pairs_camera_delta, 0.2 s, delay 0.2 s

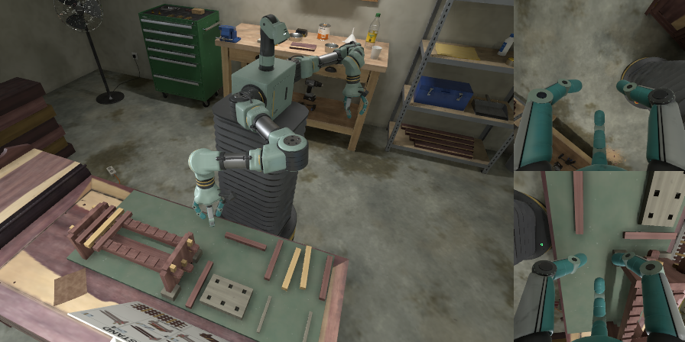R -163 166 1009, 2 83 56, -73 40 -56, 43, tips 0 -30 147, 26 15 147, -25 15 147. L 468 -285 1376, 17 84 52, -63 49 -60, 59, tips 0 37 146, 33 -19 147, -33 -19 147. Base. Camera 969, 3 -74 -67

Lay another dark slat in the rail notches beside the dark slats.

R: position x=+102 y=+62 z=+45 rotation rx=+6.6 ry=-18.8 rz=-11.6 grip=+1 thumb thumb_x=+0 thumb_y=+0 thumb_z=+0 index index_x=+0 index_y=+0 index_z=+0 middle middle_x=+0 middle_y=+0 middle_z=+0 | L: position x=+0 y=+0 z=+0 rotation rx=-0.1 ry=+0.0 rz=+0.0 grip=+1 thumb thumb_x=+0 thumb_y=+0 thumb_z=+0 index index_x=+0 index_y=+0 index_z=+0 middle middle_x=+0 middle_y=+0 middle_z=+0 | base forward=+0 left=+0 turn_left=+0.0
